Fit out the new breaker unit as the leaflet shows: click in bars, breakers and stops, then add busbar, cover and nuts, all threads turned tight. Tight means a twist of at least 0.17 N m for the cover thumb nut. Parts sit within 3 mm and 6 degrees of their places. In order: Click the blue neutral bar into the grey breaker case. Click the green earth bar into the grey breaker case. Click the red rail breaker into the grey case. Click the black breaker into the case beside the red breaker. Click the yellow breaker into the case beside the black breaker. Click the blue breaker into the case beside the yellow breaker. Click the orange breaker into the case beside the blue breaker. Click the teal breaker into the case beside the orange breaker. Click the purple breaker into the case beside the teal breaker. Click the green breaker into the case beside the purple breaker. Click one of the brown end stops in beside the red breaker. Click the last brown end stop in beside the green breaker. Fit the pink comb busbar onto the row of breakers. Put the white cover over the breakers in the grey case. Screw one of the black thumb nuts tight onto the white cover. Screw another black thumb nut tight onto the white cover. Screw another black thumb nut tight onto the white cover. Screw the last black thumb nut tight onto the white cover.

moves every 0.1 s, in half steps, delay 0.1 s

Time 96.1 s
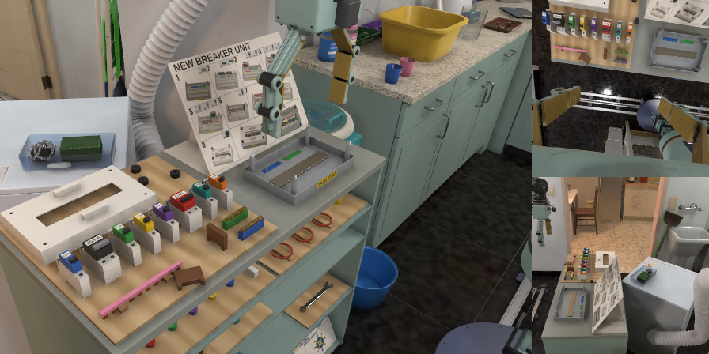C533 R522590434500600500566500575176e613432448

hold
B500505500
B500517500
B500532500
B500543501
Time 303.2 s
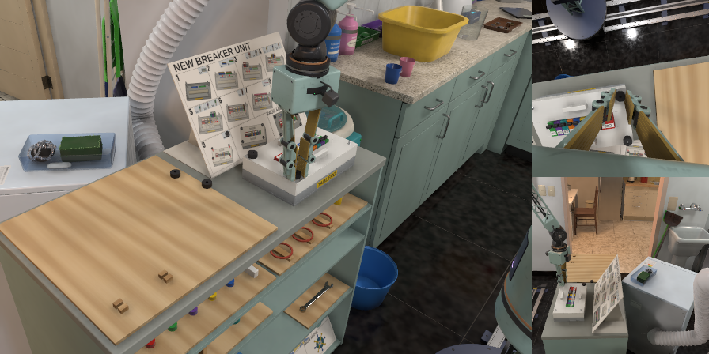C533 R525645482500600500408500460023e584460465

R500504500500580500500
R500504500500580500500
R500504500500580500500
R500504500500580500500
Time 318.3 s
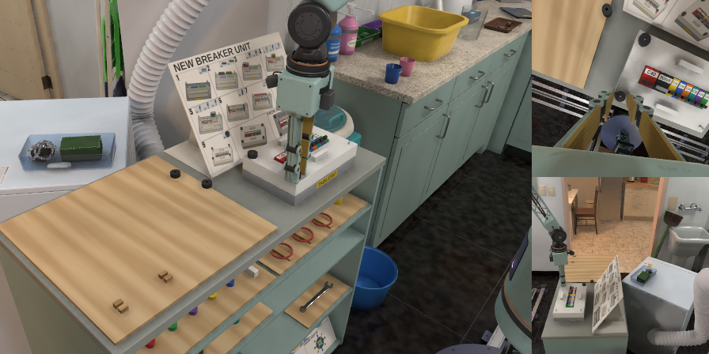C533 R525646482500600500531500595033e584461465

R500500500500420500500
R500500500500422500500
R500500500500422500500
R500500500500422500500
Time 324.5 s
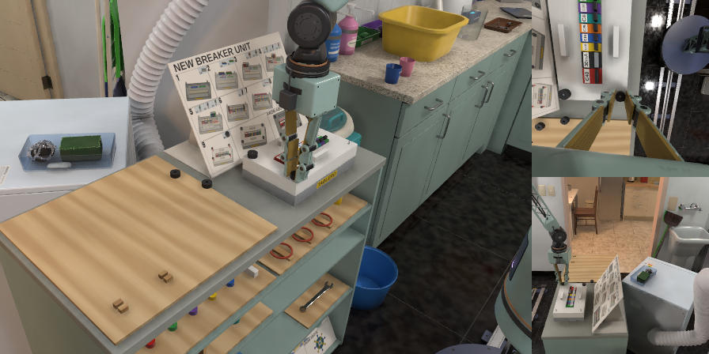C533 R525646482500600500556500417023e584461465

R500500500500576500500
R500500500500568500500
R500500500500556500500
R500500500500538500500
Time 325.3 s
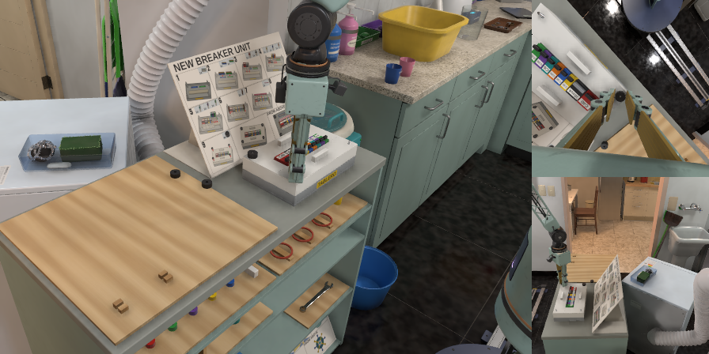C533 R525646482500600500497500400033e584461465

hold
hold
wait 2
R500500500500466500500
R500500500500432500500
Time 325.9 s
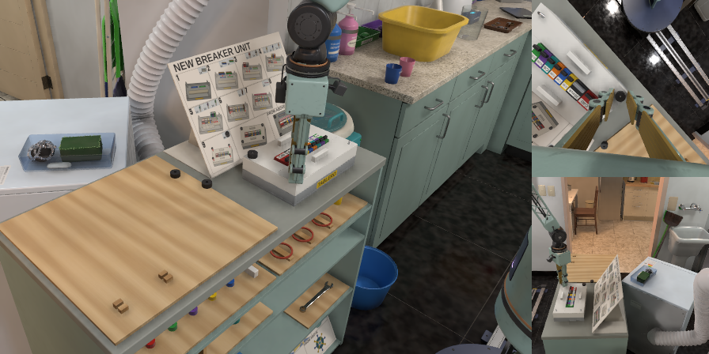C533 R525646482500600500507500400033e584461465

R500500500500422500500
R500500500500422500500
R500500500500420500500
R500500500500420500500
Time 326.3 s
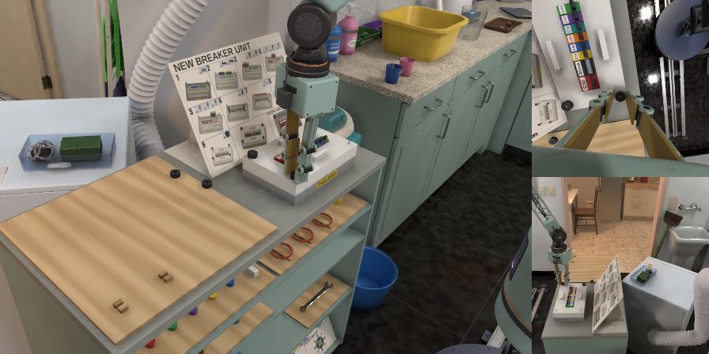C533 R525646482500600500563500423033e584461465

R500500500500420500500
R500500500500420500500
R500500500500422500500
R500500500500422500500
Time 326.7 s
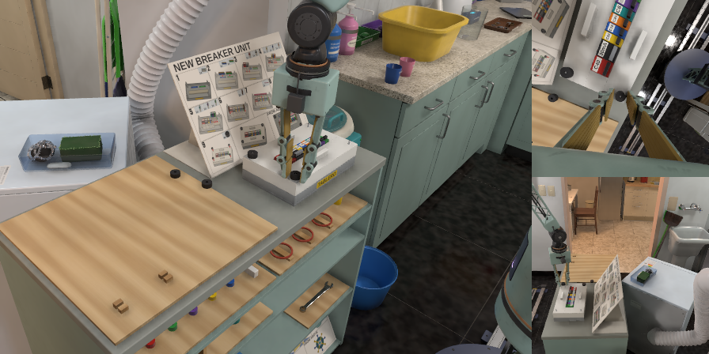C533 R525646482500600500596500473033e584461465

R500500500500422500500
R502500501500420500500
R502500501500420500500
R500500500500422500500
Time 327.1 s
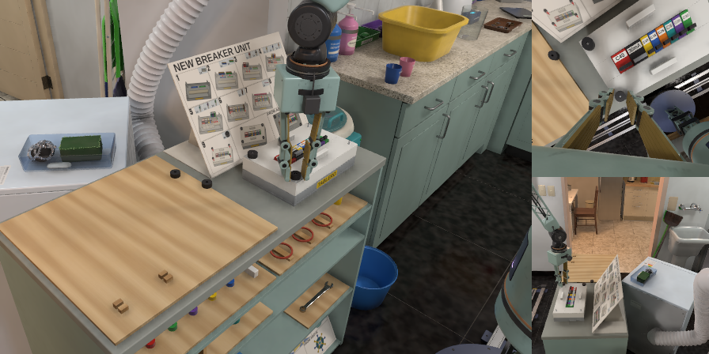C533 R525646482500600500594500534033e584461465

R498500499500422500500
R500500500500420500500
R500500500500420500500
R500500500500422500500
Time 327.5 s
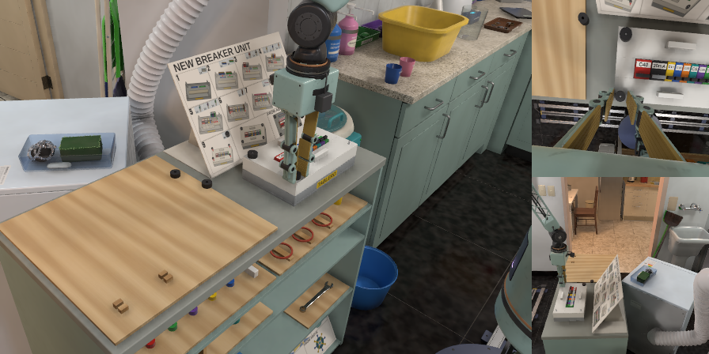C533 R525646482500600500564500577033e584461465

R500500500500422500500
R500500500500422500500
R500500500500422500500
R500500500502420501500
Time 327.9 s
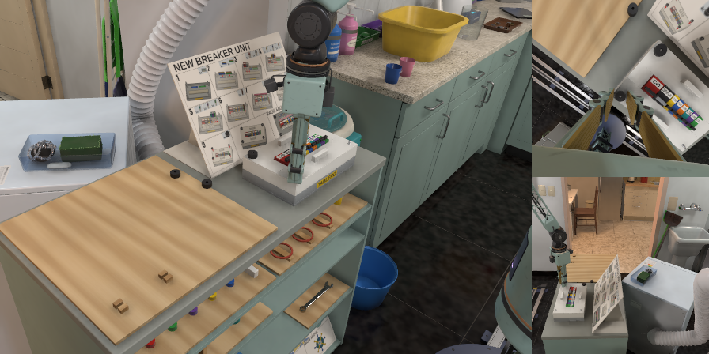C533 R525646482500600500501500600033e584461465

R500500500502420501500
R500500500500422500500
R500500500500422500500
R500500500500422500500
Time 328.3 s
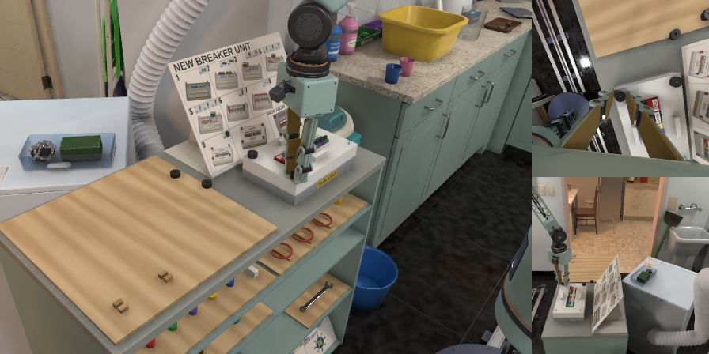C533 R525646482500600500443500582033e584461465

R500500500500422500500
R500500500500420500500
R500500500500420500500
R500500500500422500500
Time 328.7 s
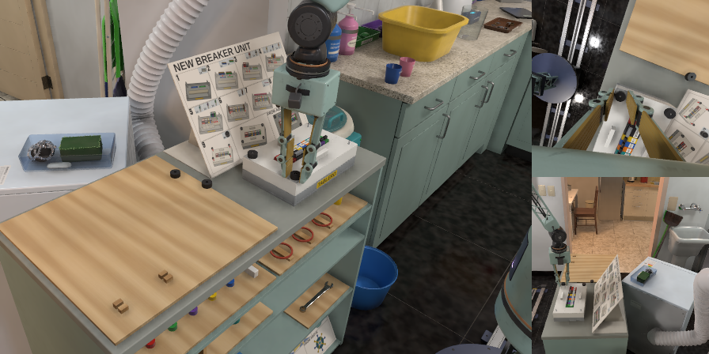C533 R525646482500600500406500534033e584461465

R500500500500422500500
R500500500500422500500
R500500500500420500500
R500500500500420500500
